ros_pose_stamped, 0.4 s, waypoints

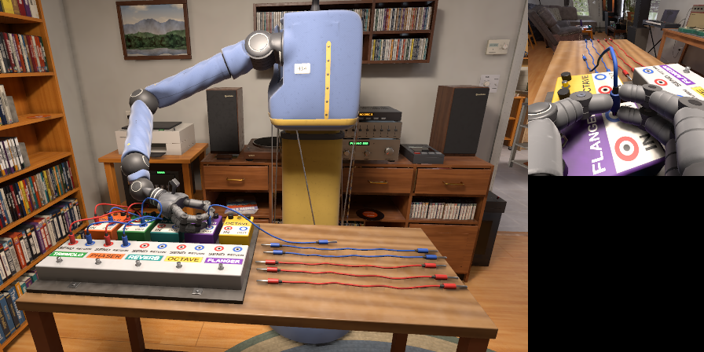R 679 -333 85, 25 93 -26, 96 -27 -2, 6, tips 0 -16 159, 15 12 160, -15 13 160. Base. Camera 1542 -36 537, -94 -13 -33, -13 99 -1
pose: {position: {x: 0.6787, y: -0.3327, z: 0.0851}, orientation: {x: -0.634, y: -0.475, z: -0.480, w: 0.377}}
gripper: {position: 0.0057}
thumb: {thumb_x: 0.0000, thumb_y: -0.0155, thumb_z: 0.1593}
index: {index_x: 0.0152, index_y: 0.0123, index_z: 0.1598}
middle: {middle_x: -0.0152, middle_y: 0.0131, middle_z: 0.1604}
base: {forward: 0.0000, left: 0.0000, turn_left: 0.000}

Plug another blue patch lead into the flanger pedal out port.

pose: {position: {x: 0.6796, y: -0.3311, z: 0.0939}, orientation: {x: -0.650, y: -0.496, z: -0.455, w: 0.353}}
gripper: {position: 0.0164}
thumb: {thumb_x: 0.0000, thumb_y: -0.0216, thumb_z: 0.1594}
index: {index_x: 0.0152, index_y: 0.0183, index_z: 0.1599}
middle: {middle_x: -0.0152, middle_y: 0.0187, middle_z: 0.1604}
base: {forward: 0.0000, left: 0.0001, turn_left: 0.000}
